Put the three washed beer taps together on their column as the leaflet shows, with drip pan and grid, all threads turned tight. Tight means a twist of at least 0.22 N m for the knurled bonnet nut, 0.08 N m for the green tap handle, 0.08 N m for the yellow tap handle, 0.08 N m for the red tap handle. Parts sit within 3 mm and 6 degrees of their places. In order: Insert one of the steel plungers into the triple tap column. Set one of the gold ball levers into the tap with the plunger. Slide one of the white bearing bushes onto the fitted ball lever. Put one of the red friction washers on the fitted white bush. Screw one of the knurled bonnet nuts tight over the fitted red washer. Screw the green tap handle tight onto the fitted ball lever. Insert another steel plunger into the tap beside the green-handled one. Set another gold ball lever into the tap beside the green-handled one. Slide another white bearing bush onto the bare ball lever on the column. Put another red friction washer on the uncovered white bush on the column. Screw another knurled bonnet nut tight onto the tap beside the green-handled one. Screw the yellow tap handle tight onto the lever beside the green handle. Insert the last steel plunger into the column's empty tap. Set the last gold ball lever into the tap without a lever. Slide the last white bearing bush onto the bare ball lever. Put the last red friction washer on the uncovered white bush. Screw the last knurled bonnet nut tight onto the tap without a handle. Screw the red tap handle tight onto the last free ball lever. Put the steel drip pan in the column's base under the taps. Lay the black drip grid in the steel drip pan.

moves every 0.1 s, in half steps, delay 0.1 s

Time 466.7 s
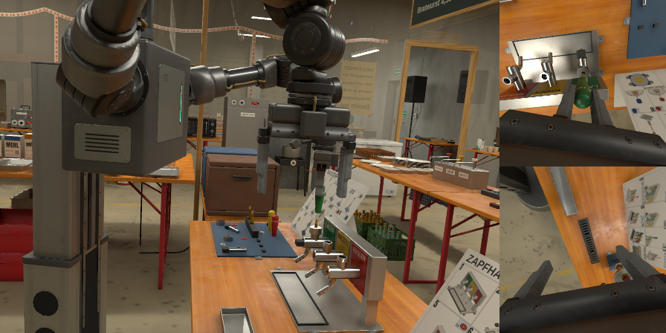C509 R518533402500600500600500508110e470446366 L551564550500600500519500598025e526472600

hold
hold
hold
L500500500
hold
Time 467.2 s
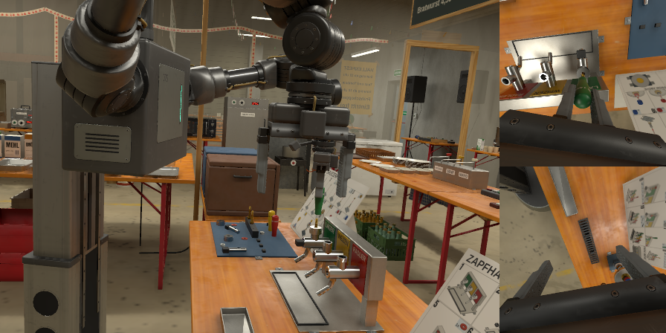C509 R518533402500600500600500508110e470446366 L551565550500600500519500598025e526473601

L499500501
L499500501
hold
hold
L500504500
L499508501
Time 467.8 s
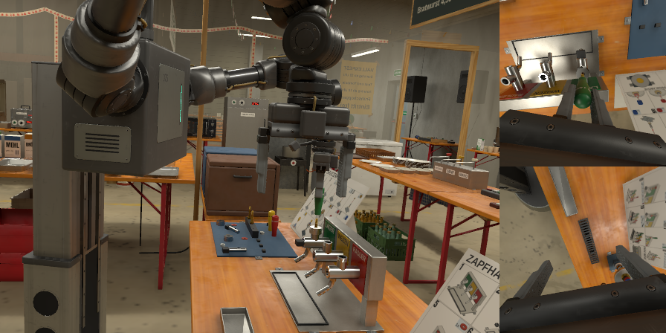C509 R518533402500600500600500508110e470446366 L551565550500600500519500598025e526473601

L499514501
L500518500
L499516499
L499512499
hold
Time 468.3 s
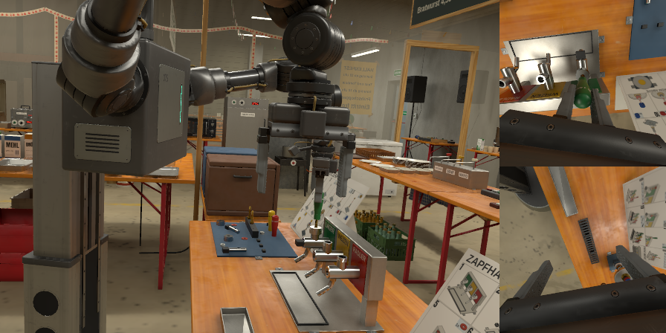C509 R518533402500600500600500508110e470446366 L551569550500600500519500598025e526476600

hold
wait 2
L500504500
L500508500
L500510500
L500508500500508500500
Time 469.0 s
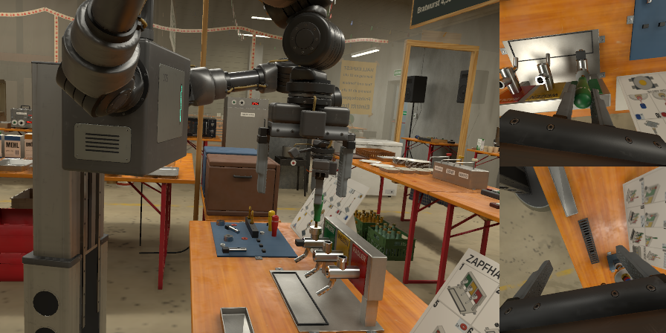C509 R518533402500600500600500508110e470446366 L551570550500600500519500598025e527477600

L500506500500548500500
L500504500500594500500e500488492
L500504500500620500500
L500504500500626500500e499482493
L500504500500626500500
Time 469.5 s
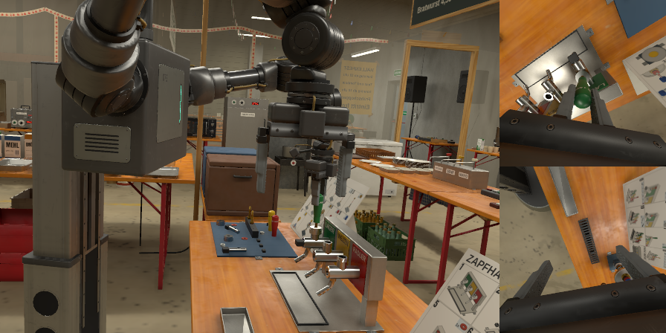C509 R518533402500600500600500508110e470446366 L551571550500600500568500573025e527475599

L500504500500626500500e499482490
L499504499499626501500
L499504499499628501500
L499504499500628500500
L499504499501628501500e501502499
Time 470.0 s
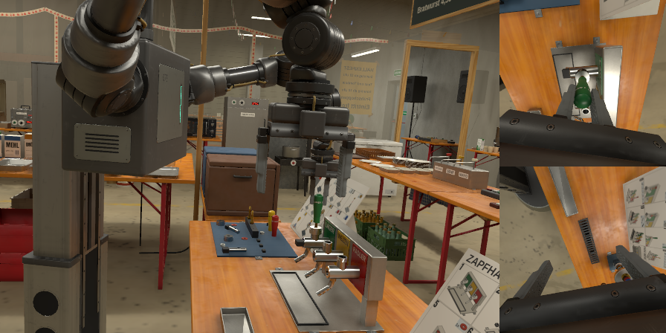C509 R518533402500600500600500508110e470446366 L551571550501600500596499472025e526471597

L499504499501628501500
L497504500500626503500
L497504500499626501500e500504503
L496504501499626501500
L496504501501626501500e501506501
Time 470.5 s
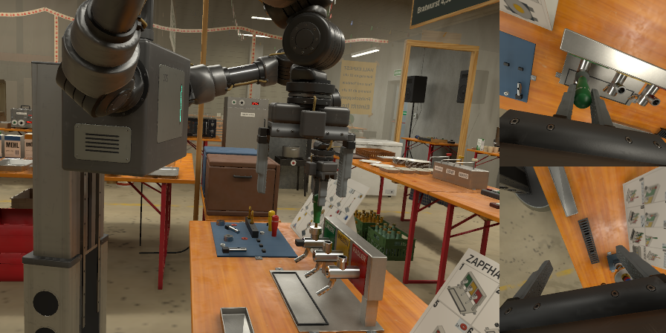C509 R518533402500600500600500508110e470446366 L551571550501600500516500401025e526470597

L497504500501626501500
L499504501501626501500
L497504503501626501500e501506501
L497504503501626501500
L497504503501624501500
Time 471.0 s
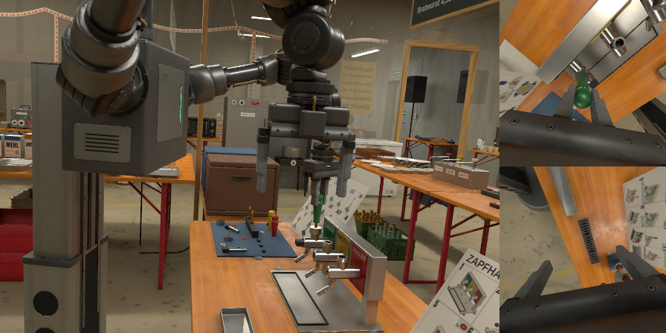C509 R518533402500600500600500508110e470446366 L551571550501600500418501443025e526470597

L500504503501624501500e502502496
L500504503501618501500
L500504503500578500500
L500504503501530499510
hold
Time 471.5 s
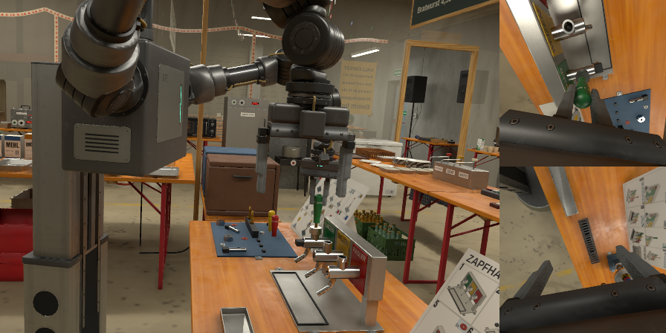C509 R518533402500600500600500508110e470446366 L551571550500600500407500537025e526470597

hold
L499502501500500500500
L500500500500492500500
L500498500500452500500
L499500499500408500500
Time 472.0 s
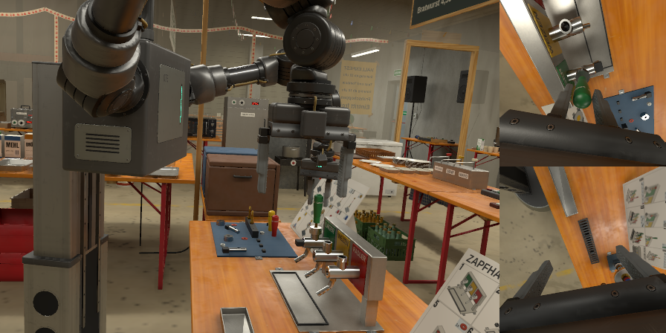C509 R518533402500600500600500508110e470446366 L551572550500600500407500537035e526470597

L499500501500382500500
L500500500500378500500
L500500500500378500500
L500500500500378500500
L500500500500378500500e501514504
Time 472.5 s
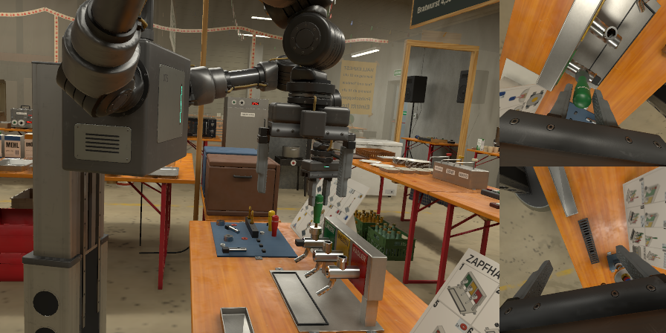C509 R518533402500600500600500508110e470446366 L551571550500600500417500444035e527475599

L500500500500376500500
L500500500500376500500
L499502501500376500500
L500500500501378499500e500496500
L499500501500378500500e500488492
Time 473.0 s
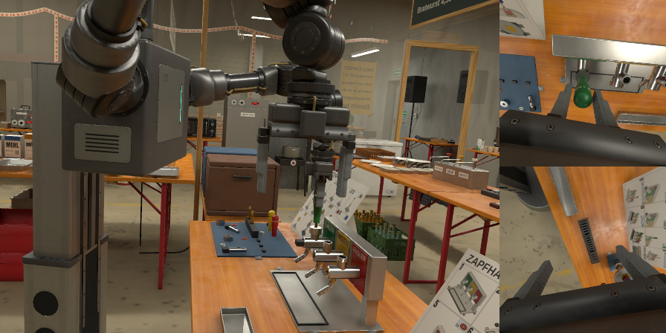C509 R518533402500600500600500508110e470446366 L551571550500600500511500401035e527480601

L500498500500378500500
L500500500500378500500e500506503
L500500500500378500500e500496497
L500500500500378500500
L500500500500378500500e501506499
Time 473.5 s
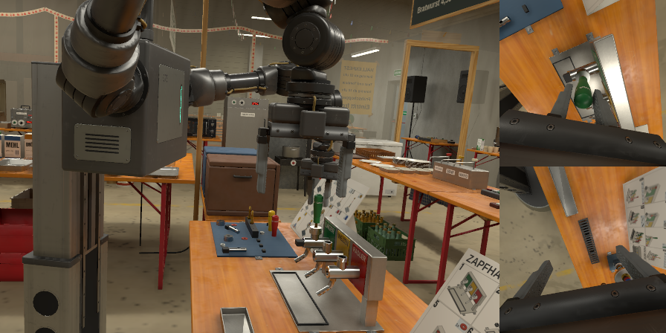C509 R518533402500600500600500508110e470446366 L551572550500600500594500465035e527478601

L500500500500376500500e500494497
L500500500500378500500
L499498499500378500500e500504503
L499500501500376500500
L499500501500386500500e500504503
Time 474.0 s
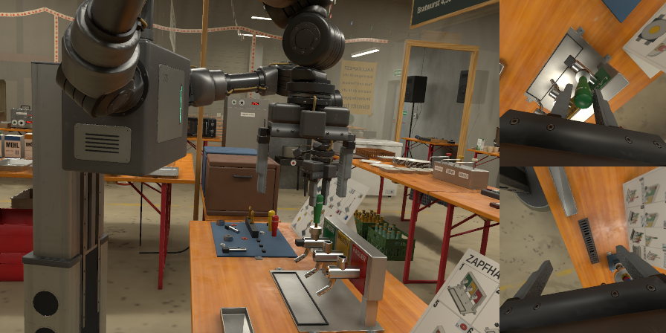C509 R518533402500600500600500508110e470446366 L551571550500600500574500568035e527479601

L499502501500428500500
L501498499500472500492
L500500500
L500500500500500500492
L500500500500500500492
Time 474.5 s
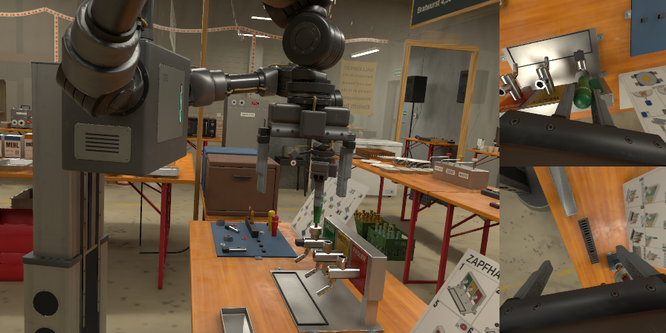C509 R518533402500600500600500508110e470446366 L551571550500600500527500596027e527480601

hold
L500500500500500500492
L500500500500510500500
L500500500500550500500e499488499
L500500500500594500500
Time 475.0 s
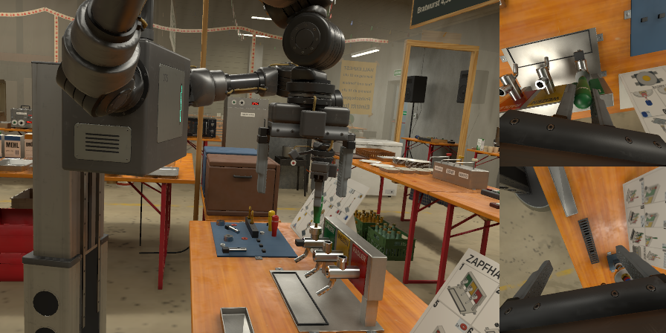C509 R518533402500600500600500508110e470446366 L551571550500600500529500596025e527480601

L500500500500618500500
L499500499500624500500e499484496
L499500499500626500500
L499500499500626500500e499478490
L500500500499626501500
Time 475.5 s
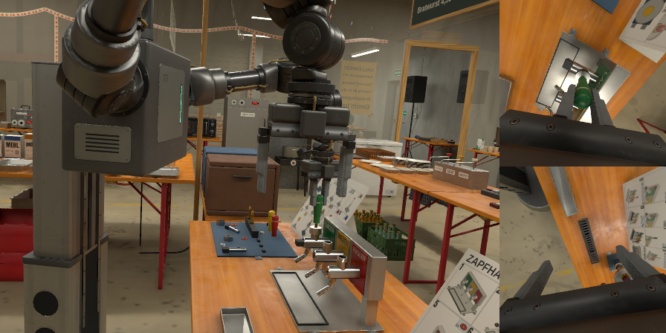C509 R518533402500600500600500508110e470446366 L551571550501600500596499529026e527476599

L499500501500622503500
L499500501500624500500e497482494
L497500500500626500500
L499500499500624500500
L500500500501624501500e502500496
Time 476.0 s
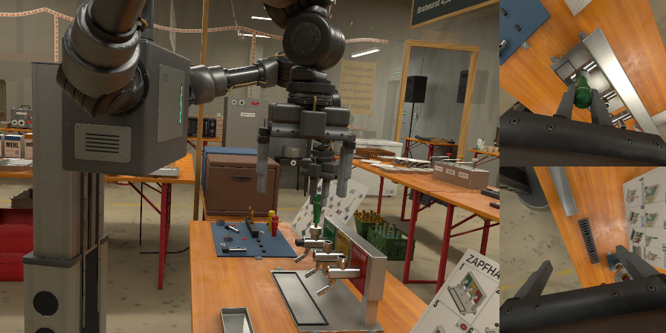C509 R518533402500600500600500508110e470446366 L551572550501600500567499426026e526471598

L500500500501624501500
L499500501500624500500
L499500501500624500500e500502503
L499500501500624500500
L500500500501626501500e501502499
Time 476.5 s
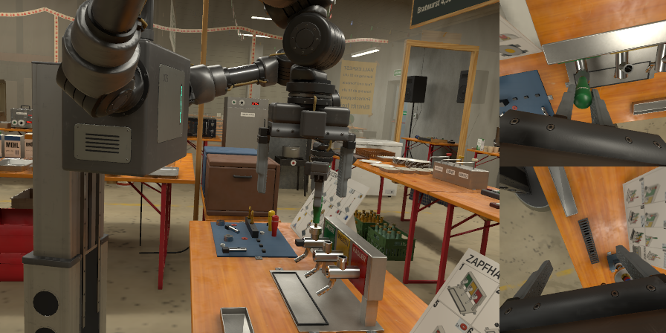C509 R518533402500600500600500508110e470446366 L551572550501600500464500407026e526470597

L500500500501626501500e501502499
L499500501500624500500
L500500503500622500500
L500500503500624500500e500502500
L500500500501618499500
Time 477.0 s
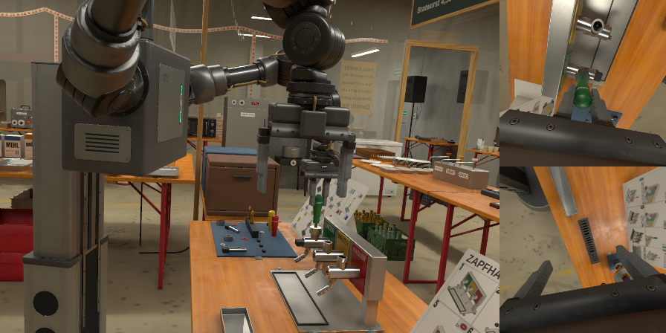C509 R518533402500600500600500508110e470446366 L551572550500600500400500492026e526470597

L500500500501576499500
hold
hold
L501500501500500500500
hold
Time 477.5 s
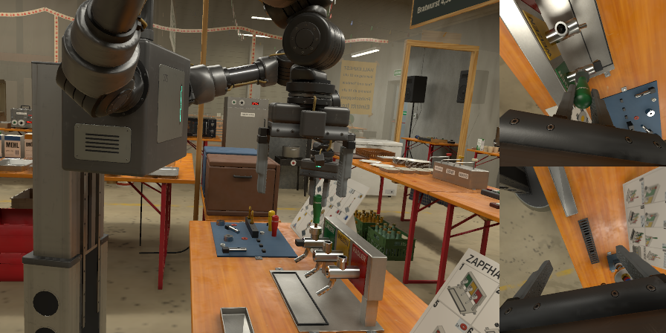C509 R518533402500600500600500508110e470446366 L551572550500600500411500546026e526470597

hold
L500500500501500499510
hold
hold
hold
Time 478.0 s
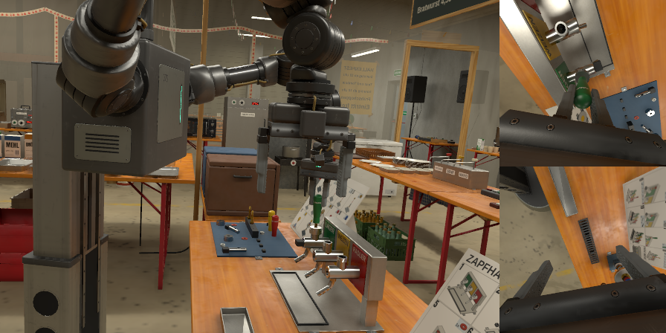C509 R518533402500600500600500508110e470446366 L551572550500600500411500546029e527470597

L500500500500492500500
L499500501500450500500
L499500501500406500500
L500500500500380500500
L500500500500374500500
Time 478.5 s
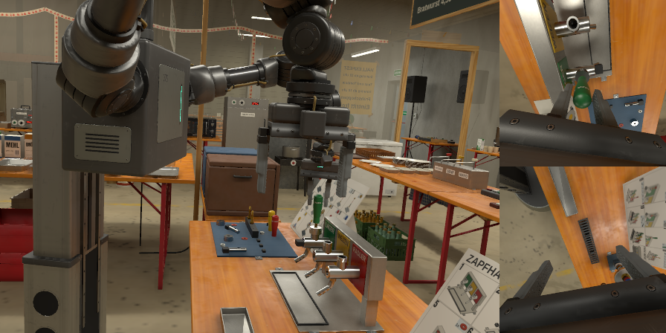C509 R518533402500600500600500508110e470446366 L551572550500600500401500514035e527472598

L500500500500374500500e501514507
L500500500499376499500
L500500500500376500500
L500500500500376500500
L500500500500376500500e501512501
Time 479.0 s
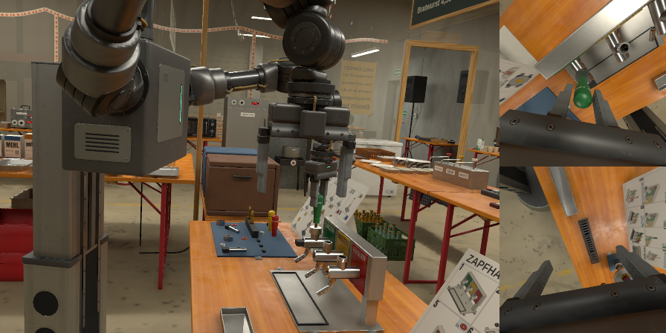C509 R518533402500600500600500508110e470446366 L551572550500600500444500417035e527477600

L500500500500378500500
L500498500500376500500
L499500501500374500500e500498497
L499502501500376500500
L500500500500376500500
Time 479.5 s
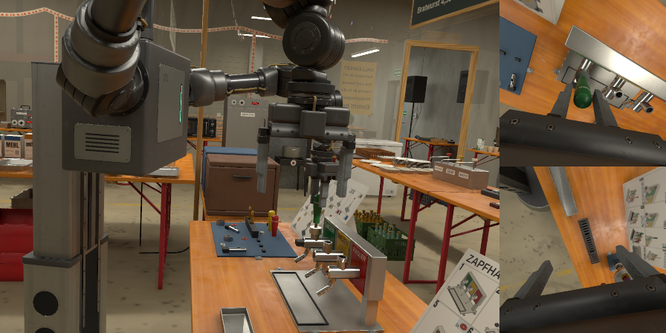C509 R518533402500600500600500508110e470446366 L551572550500600500550500413035e527479601

L500500500500374500500e500496497
L500500500501374501500
L500498500500376500500e500496497
L499500499500376500500e500496500
L499500501500376500500e500492494
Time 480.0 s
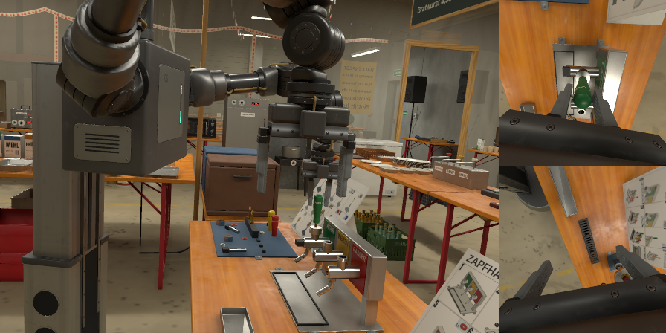C509 R518533402500600500600500508110e470446366 L551572550500600500600500507035e527479601

L500500500500376500500
L500500500500376500500
L500498500500382500500e500510506
L499500501500424500500
L500500500500470500492
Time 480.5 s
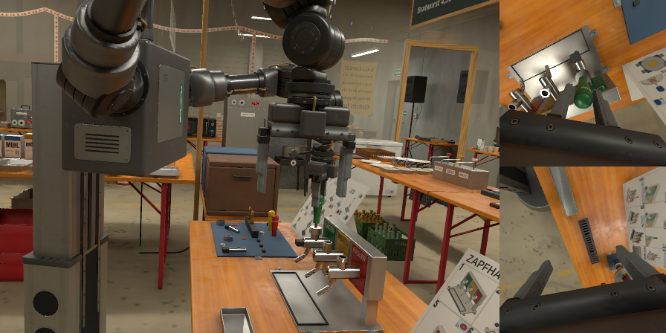C509 R518533402500600500600500508110e470446366 L551572550500600500540500592035e527480601

hold
hold
hold
L500498500500500500492
hold
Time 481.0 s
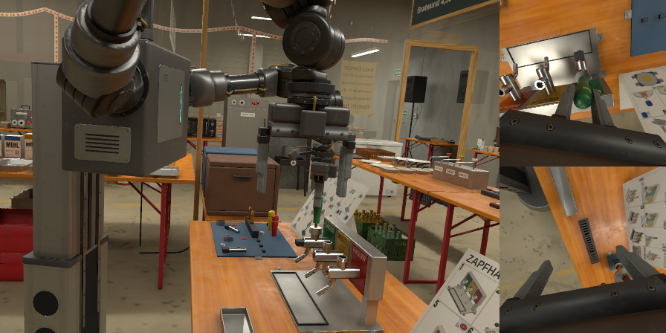C509 R518533402500600500600500508110e470446366 L551572550500600500527500596027e527481601

L500498500500510500500
L500498500500550500500
L500498500500594500492
L500498500500620500500e499484499
L500498500500624500500
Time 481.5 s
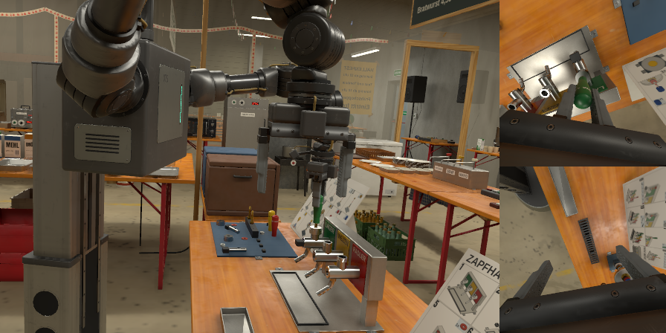C509 R518533402500600500600500508110e470446366 L551572550500600500558500582025e527480601

L497498500500624500500e499480493
L497498500500626500500
L500500500500626500500
L500498500500624500500e499480490
L500498500500624500500
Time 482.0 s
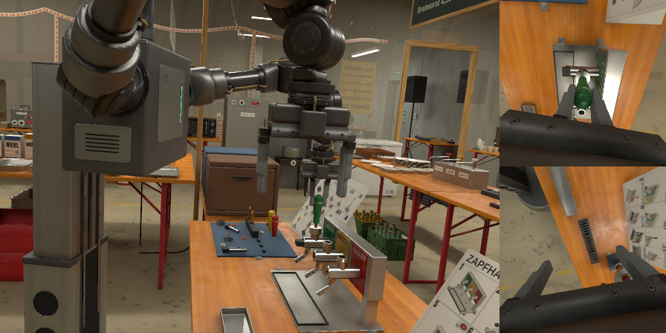C509 R518533402500600500600500508110e470446366 L551572550500600500599500484025e527476599

L500498500500624500500
L500498500500626500500e499480490
L499498501500624500500
L499498501500624500500e499492499
L499498501500622500500
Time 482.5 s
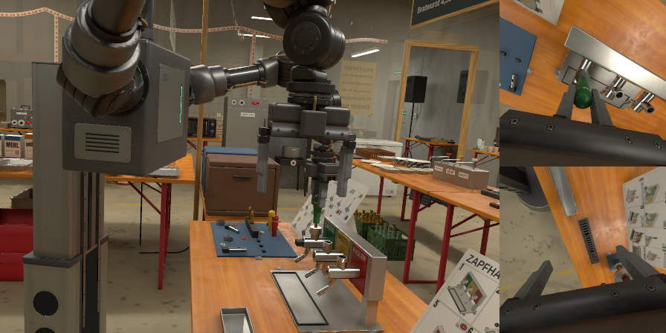C509 R518533402500600500600500508110e470446366 L551572550500600500528500404025e527471597

L499498501500622500500
L500498500500624500500e501504499
L500498500501626499500
L500498500501624499500
L500498500500624500500e500500500
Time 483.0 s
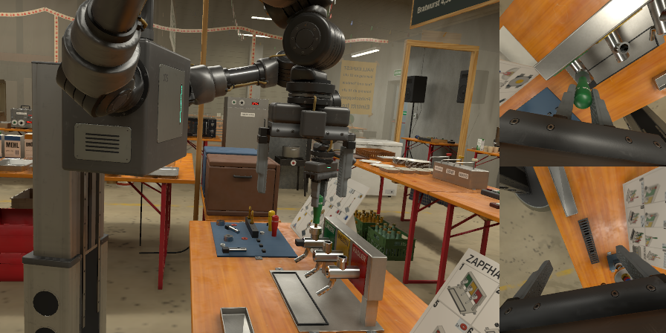C509 R518533402500600500600500508110e470446366 L551572550500600500427500432025e527471597

L500498500500624500500
L499498501500624500500
L499498501500616500500e500504503
L500498500500576500500
L500498500500528500500
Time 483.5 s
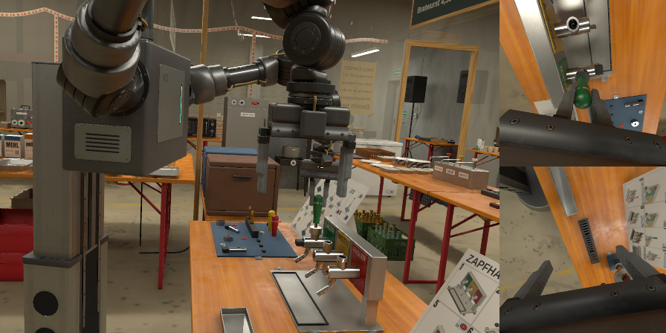C509 R518533402500600500600500508110e470446366 L551572550500600500406500534025e527471597

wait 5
L499496499
hold
hold
L500496500500502500510
hold
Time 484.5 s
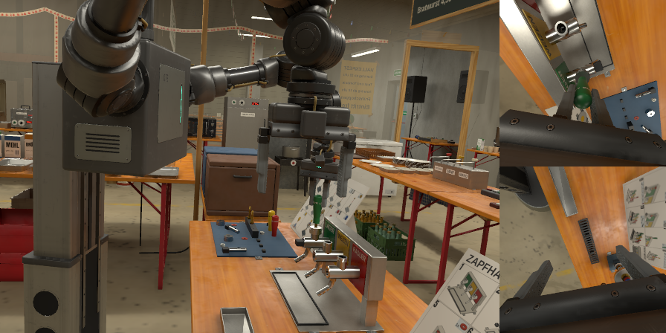C509 R518533402500600500600500508110e470446366 L551572550500600500411500546025e527471597

hold
hold
L499500501500498500500
L499502501500464500500
L500500500500416500500
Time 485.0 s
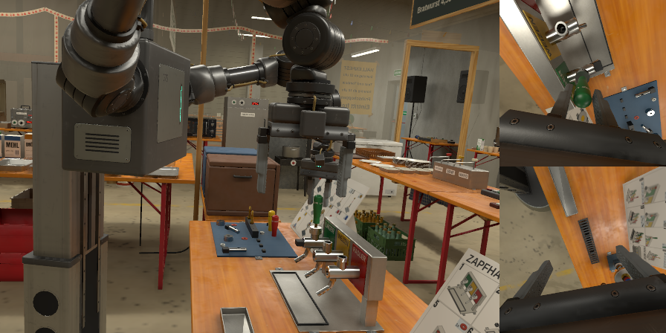C509 R518533402500600500600500508110e470446366 L551572550500600500410500544035e527471597

L500500500500386500500
L499500501500378500500
L499500501500374500500
L500500500500376500500
L500500500500374500500e501516504
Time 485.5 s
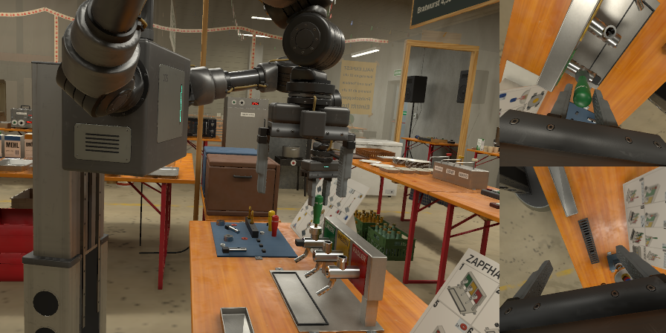C509 R518533402500600500600500508110e470446366 L551572550500600500416500446035e527476600

L500500500500376500500
L499500499500376500500
L500500500500378500500e500500500
L500500500500376500500e500490494
L500500500500374500500
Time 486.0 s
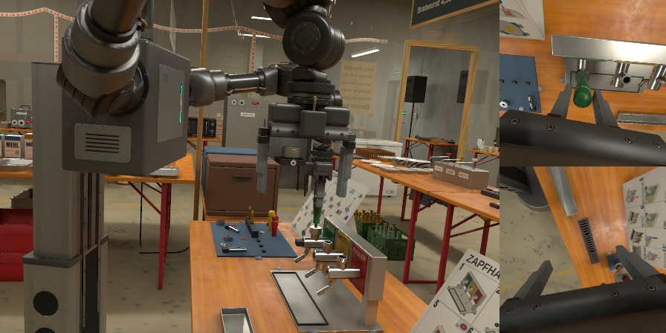C509 R518533402500600500600500508110e470446366 L551572550500600500512500401035e527479601

L497500500500376500500e500506503
L499500501500374500500e500494497
L500500500500376500500
L500500500500378500500
L500500500500376500500e500498497
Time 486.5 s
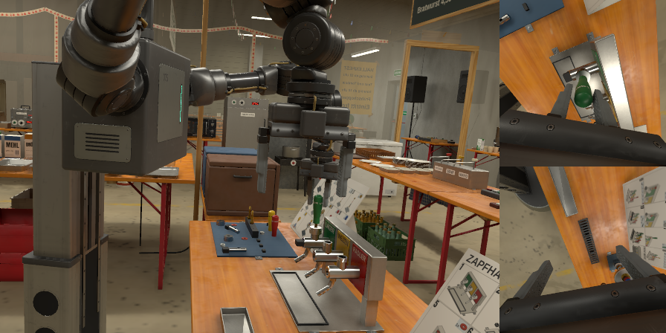C509 R518533402500600500600500508110e470446366 L551572550500600500594499467035e527479601

L500500500500376500500e500490494
L500498500500376500500
L500500500500376500500e501506499
L500500500500378500500e500492497
L499500501500376500500
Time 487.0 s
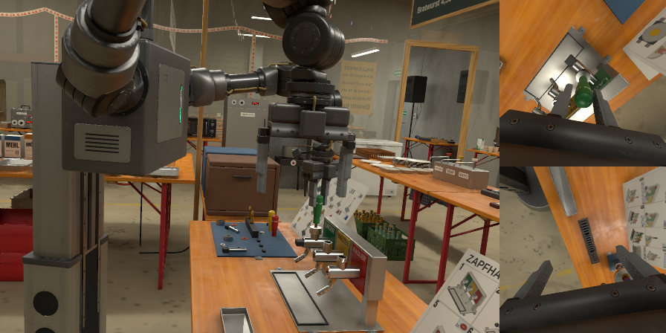C509 R518533402500600500600500508110e470446366 L551572550501600500571499570035e527479601

L500498500500412500500
L500500500499458501492
hold
hold
hold
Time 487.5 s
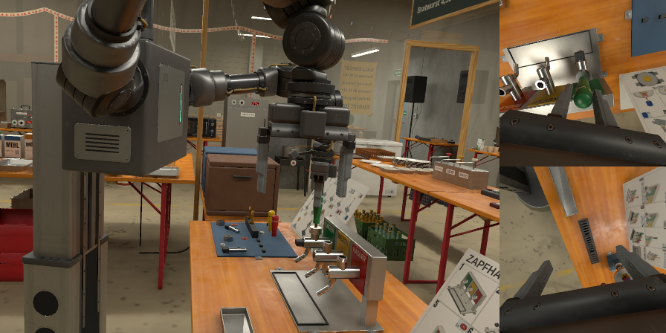C509 R518533402500600500600500508110e470446366 L551572550500600500528500596028e527480601

L500500500501500499492
hold
L500500500500502500500
L500500500500536500500e499488499
L500500500500582500492
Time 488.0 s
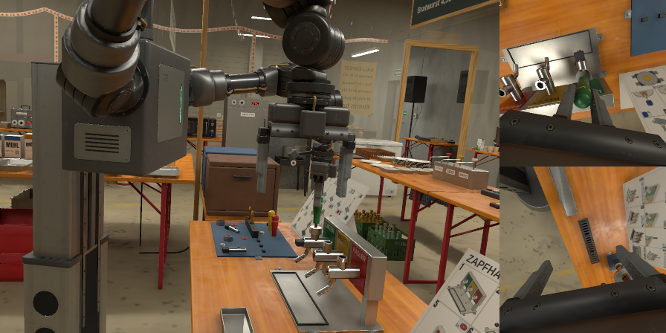C509 R518533402500600500600500508110e470446366 L551572550500600500530500595026e527480601

L500500500500614500500
L500500500500622500500e499482493
L500500500500626500500
L500500500500624500500
L500500500500624500500e499482493
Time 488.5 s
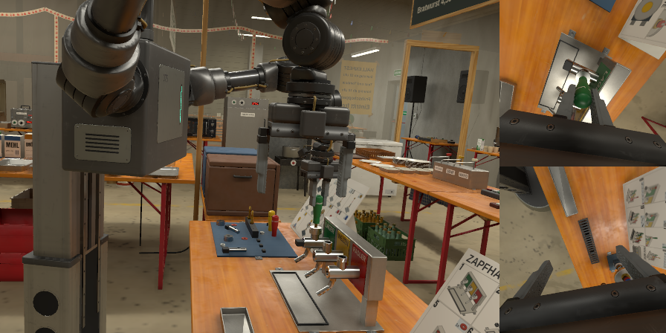C509 R518533402500600500600500508110e470446366 L551572550500600500597500524026e527476599

L500500500500624500500
L499500499500624500500
L499500499500626500500e497480491
L499500499499624501500
L499500499499624501500e500498500
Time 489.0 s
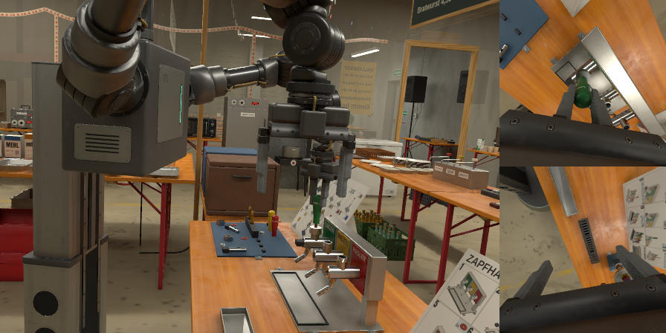C509 R518533402500600500600500508110e470446366 L551572550501600501564500423026e527471597

L499500499499624501500
L500500500499624501500
L500500500499624501500e500506503
L497500500500624500500
L497500500500624500500e498500504
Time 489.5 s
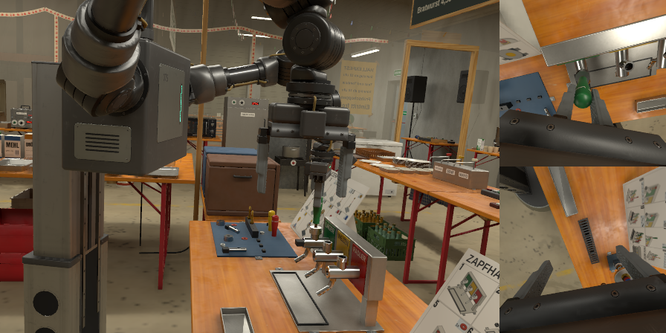C509 R518533402500600500600500508110e471446366 L551572550500600500459500409026e527470596

L499500501499624501500e500504503
L500500500500622503500
L500500500501622501500e501504499
L497500500500626500500
L499500501500624500500
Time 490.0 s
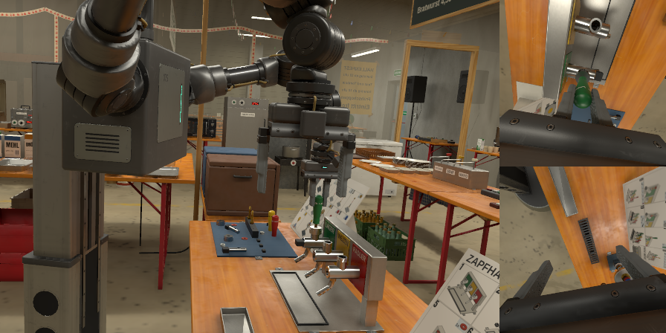C509 R518533402500600500600500508110e470446366 L551572550500600500400500496026e527471597

L500500500500590500500
L500500500500546500500
hold
hold
hold
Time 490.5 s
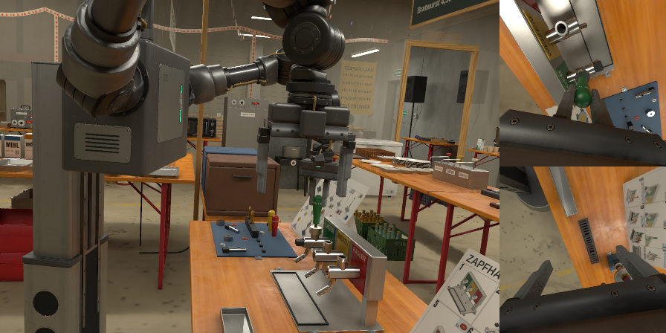C509 R518533402500600500600500508110e470446366 L551572550500600500411500546026e527470596

hold
hold
L500500500500536500500
L500500500500564500500
L500500500501552501500
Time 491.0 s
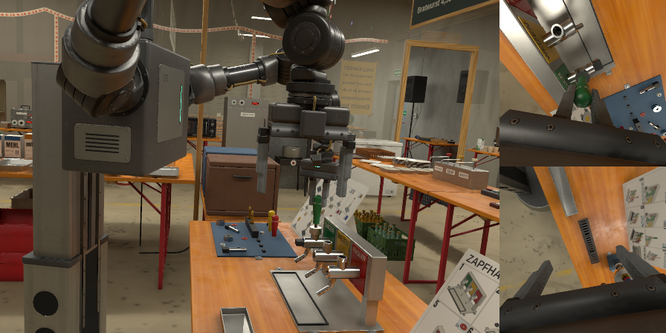C509 R518533402500600500600500508110e470446366 L551572550500600500419500559026e526469596

hold
L500500500500506500500
hold
hold
hold
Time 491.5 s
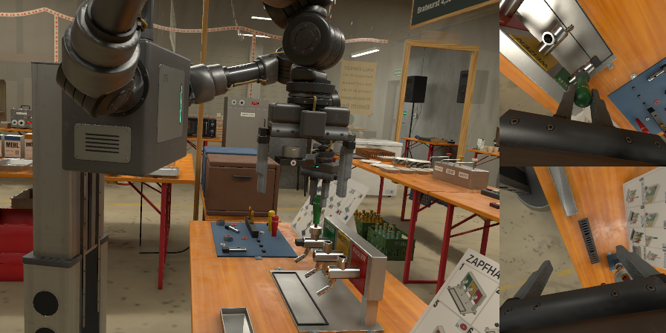C509 R518533402500600500600500508110e470446366 L551572550500600500429500571026e526469596

hold
hold
L500502500
hold
hold
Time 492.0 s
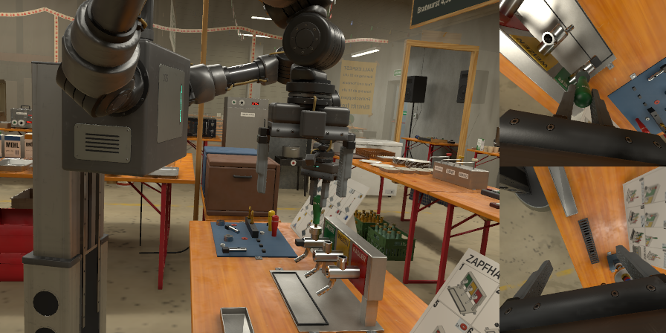C509 R518533402500600500600500508110e470446366 L551572550500600500429500571025e526469596

hold
L500502500500466500500
L500502500500438500500
L500502500500448500500
L500502500500478500510
hold
